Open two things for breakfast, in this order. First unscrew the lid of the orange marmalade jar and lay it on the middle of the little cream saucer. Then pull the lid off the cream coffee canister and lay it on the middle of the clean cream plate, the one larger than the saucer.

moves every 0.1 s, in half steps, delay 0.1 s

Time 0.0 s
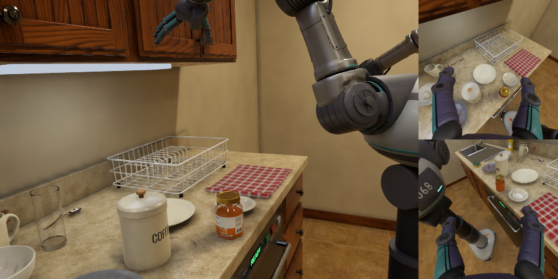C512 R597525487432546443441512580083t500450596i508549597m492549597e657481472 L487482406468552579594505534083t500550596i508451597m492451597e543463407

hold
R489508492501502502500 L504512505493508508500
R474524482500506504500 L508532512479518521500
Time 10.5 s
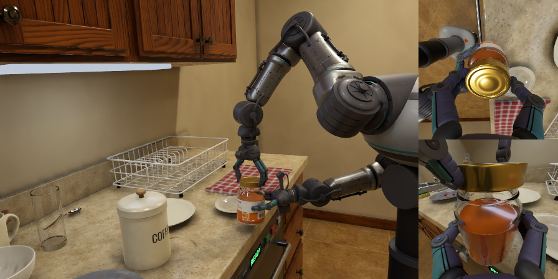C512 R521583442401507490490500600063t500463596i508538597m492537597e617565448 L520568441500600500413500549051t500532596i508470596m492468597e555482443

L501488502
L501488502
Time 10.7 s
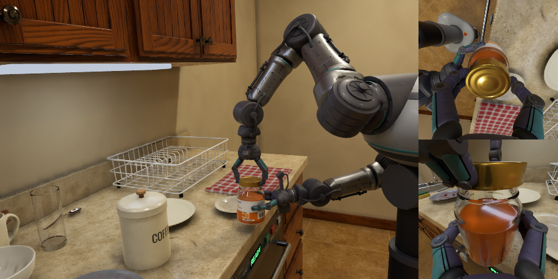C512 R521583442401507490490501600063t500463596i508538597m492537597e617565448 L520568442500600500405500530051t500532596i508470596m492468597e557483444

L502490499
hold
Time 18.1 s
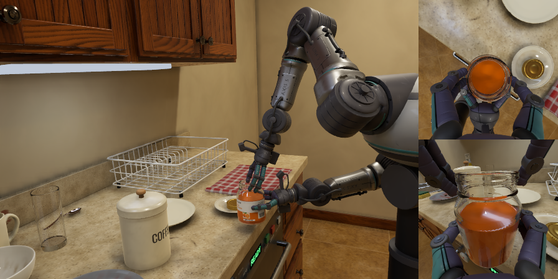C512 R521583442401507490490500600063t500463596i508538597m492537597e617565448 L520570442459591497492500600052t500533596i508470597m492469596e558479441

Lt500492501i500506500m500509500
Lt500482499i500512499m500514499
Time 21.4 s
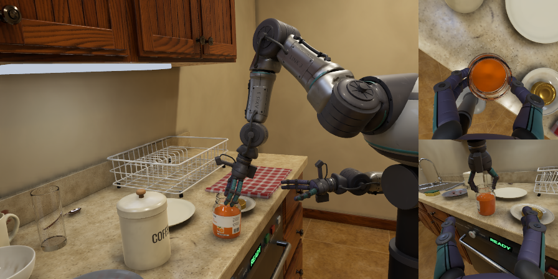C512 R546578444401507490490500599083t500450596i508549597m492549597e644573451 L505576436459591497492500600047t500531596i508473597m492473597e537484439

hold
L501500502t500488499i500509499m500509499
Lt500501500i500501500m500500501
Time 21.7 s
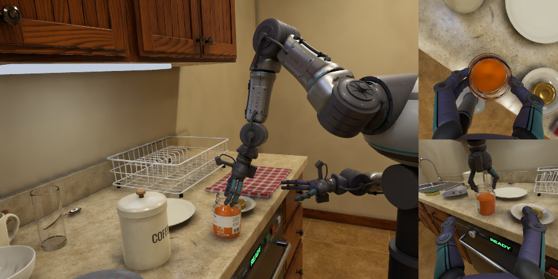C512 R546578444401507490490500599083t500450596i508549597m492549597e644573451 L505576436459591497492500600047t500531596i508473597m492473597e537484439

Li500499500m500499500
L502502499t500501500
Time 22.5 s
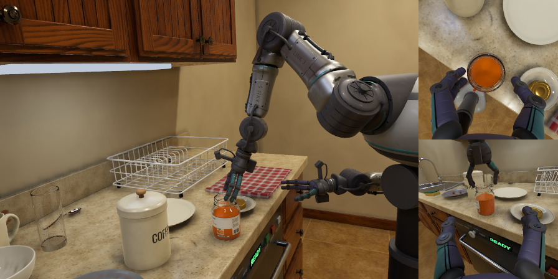C512 R546578444401507490490500599083t500450596i508549597m492549597e644573451 L505571437459591497493500600062t500538596i508464597m492465597e540481438

L463406478500516500500i500496500
L443416469499518503500
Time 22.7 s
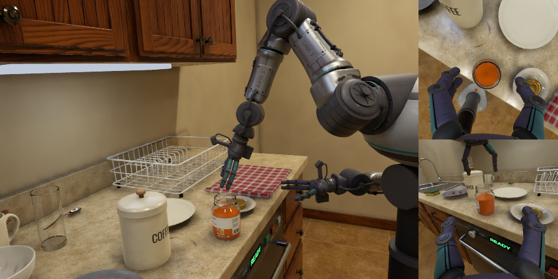C512 R546578444401507490490500599083t500450596i508549597m492549597e644573451 L503561435459591499498500600072t500542596i508458597m492460597e545474433

L422442462500516504500
L410468456500512504500
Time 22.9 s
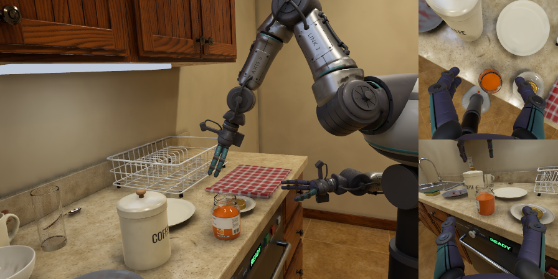C512 R546578444401507490490500599083t500450596i508549597m492549597e644573451 L496553432458591502505500600073t500542596i508458597m492459597e546469426

L406486452500510504500
L405494450501508506500
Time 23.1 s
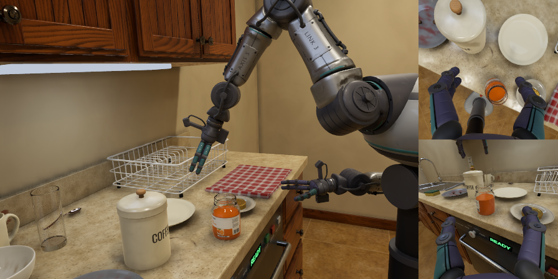C512 R546578444401507490490500599083t500450596i508549597m492549597e644573451 L486550427457590504509500600073t500543596i508458597m492459597e540468420

L405496450501508506500
L406494452501510506500
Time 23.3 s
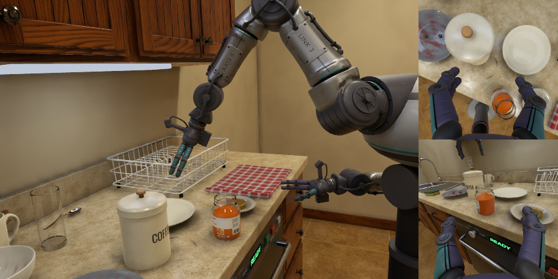C512 R546578444401507490490500599083t500450596i508549597m492549597e644573451 L476550422455589506512500599073t500543596i508458597m492459597e533469415

L424496461500508504500
L447498472499506503500
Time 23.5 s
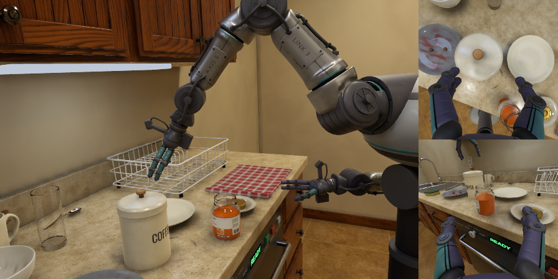C512 R546578444401507490490500599083t500450596i508549597m492549597e644573451 L466549417454588508515500599073t500543596i508458597m492459597e526472409

L473498486499502503500
L491498495
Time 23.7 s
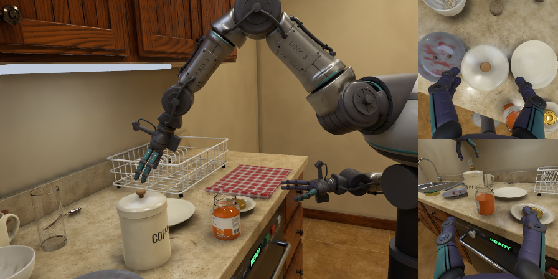C512 R546578444401507490490500599083t500450596i508549597m492549597e644573451 L461549414453588508517500599073t500543596i508458597m492459597e522474406

hold
hold
L496516500t500498500i500501500m500502500
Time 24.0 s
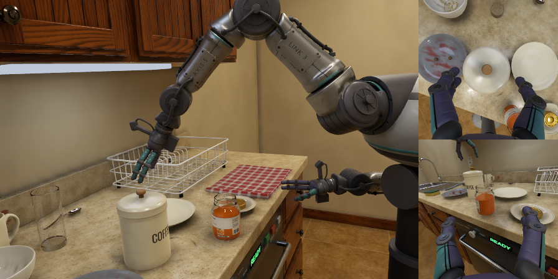C512 R546578444401507490490500599083t500450596i508549597m492549597e644573451 L461549414453588508517500599073t500543596i508458597m492459597e522474405

L489532501t500494500i500505500m500505500
L487542502t500491500i500508500m500509500
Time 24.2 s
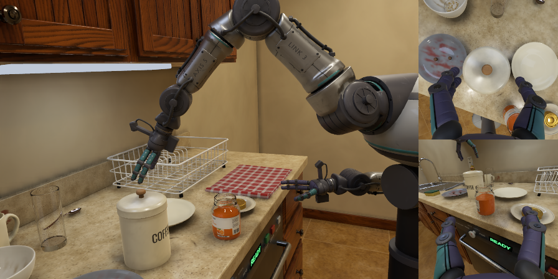C512 R546578444401507490490500599083t500450596i508549597m492549597e644573451 L460550414453588508517500599073t500542596i508458597m492459597e521475405

L488542503t500489500i500511500m500511500
L494534501i500511500m500512500
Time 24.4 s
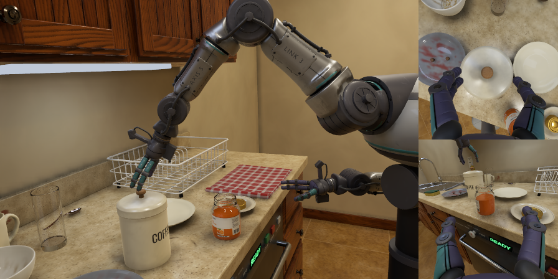C512 R546578444401507490490500599083t500450596i508549597m492549597e644573451 L459555414453588508517500599064t500538596i508462597m492463597e518478405

L496520500t500494500i500512500m500510500
L498510501t500496500i500505500m500505500
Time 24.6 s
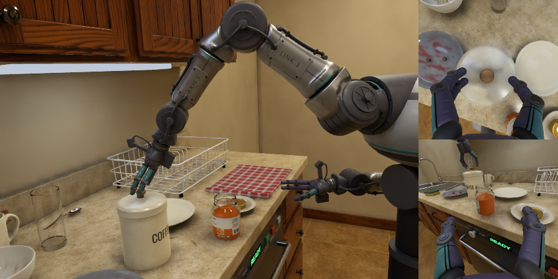C512 R546578444401507490490500599083t500450596i508549597m492549597e644573451 L458559414453588508517500599051t500532596i508468597m492470597e516480406

L500506500t500495500i500505500m500504500
L500502500t500504500i500502500m500502500
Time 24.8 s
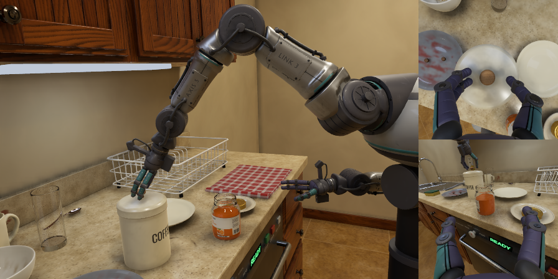C512 R546578444401507490490500599083t500450596i508549597m492549597e644573451 L458560414453588508517500599044t500529596i508474597m492475597e515481406

Lt500496500i500508499m500508499
Lt500500499i500502500m500501500
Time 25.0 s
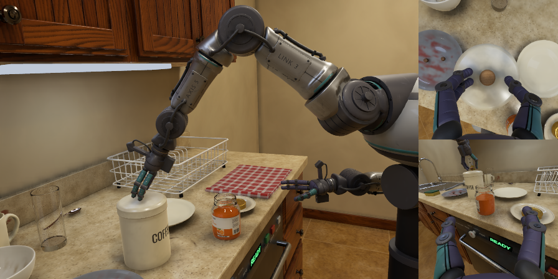C512 R546578444401507490490500599083t500450596i508549597m492549597e644573451 L458561414453588508517500599041t500528596i508475597m492476597e515482406

Lt500495500
Lt500496500i500503500m500503500
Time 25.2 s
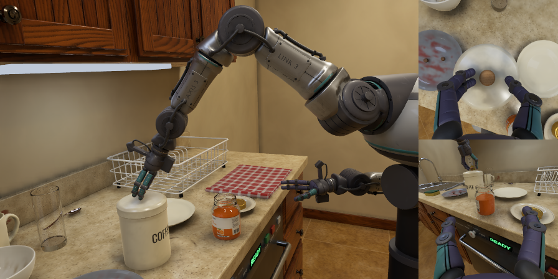C512 R546578444401507490490500599083t500450596i508549597m492549597e644573451 L458561414453588508517500599037t500527596i508478597m492479596e515482406

Lt500499500i500502500m500501500
Lt500497500i500505500m500505500
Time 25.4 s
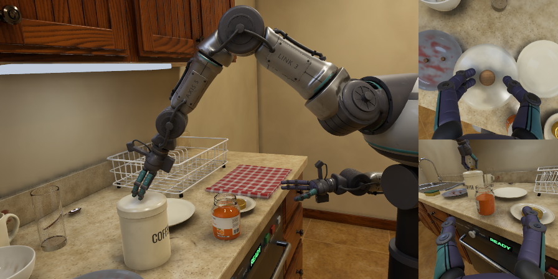C512 R546578444401507490490500599083t500450596i508549597m492549597e644573451 L458561414453588508517500599034t500525596i508479597m492479597e515482406

Lt500494500i500507500m500507500
Lt500490500i500510500m500510500
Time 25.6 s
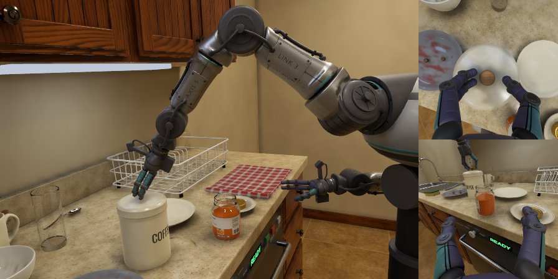C512 R546578444401507490490500599083t500450596i508549597m492549597e644573451 L458561414453588508517500599031t500524596i508481597m492481597e515482406

Lt500489500m500510500
Lt500489500m500505500
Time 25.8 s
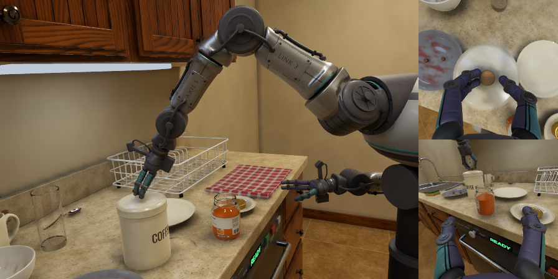C512 R546578444401507490490500599083t500450596i508549597m492549597e644573451 L458560414453588508517500599020t500518596i508486597m492487597e515482406

Lt500495500i500499500m500504500
Lt500495498i500506498m500505498
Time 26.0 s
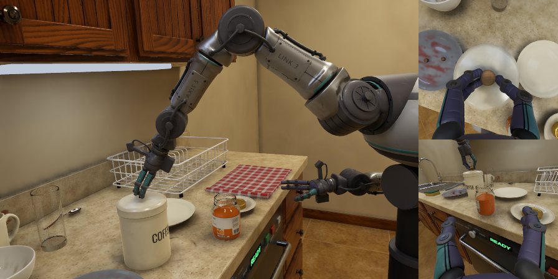C512 R546578444401507490490500599083t500450596i508549597m492549597e644573451 L458560414453588508517500599015t500514597i508487597m492488597e515482406

Lt500489494i500513495m500511495
Lt500483491i500519492m500516493
Lt500483491i500517492m500514493
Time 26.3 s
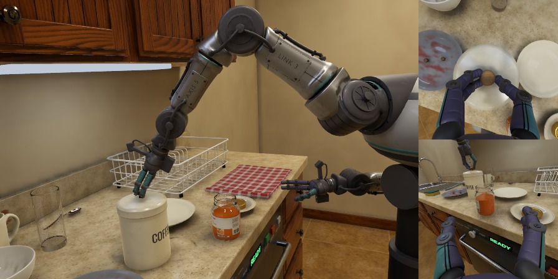C512 R546578444401507490490500599083t500450596i508549597m492549597e644573451 L458561414453588508517500599012t500513595i508488597m492490597e515482406

Lt500483491i500517492m500514493
L500496500
L500490500t500483492
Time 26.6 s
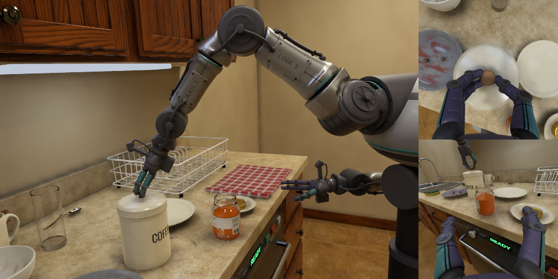C512 R546578444401507490490500599083t500450596i508549597m492549597e644573451 L458561414453588508517500599011t500512595i508489597m492491596e515482406

L502480499
L502472499
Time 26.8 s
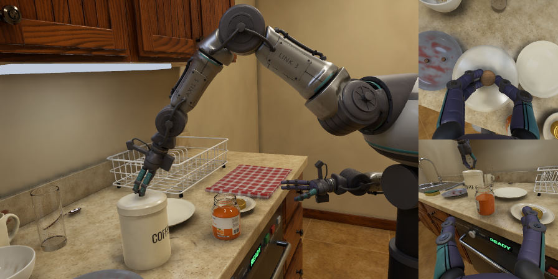C512 R546578444401507490490500599083t500450596i508549597m492549597e644573451 L457559414453588508517500599011t500513595i508489597m492491596e515481406

L502468499
L500468500
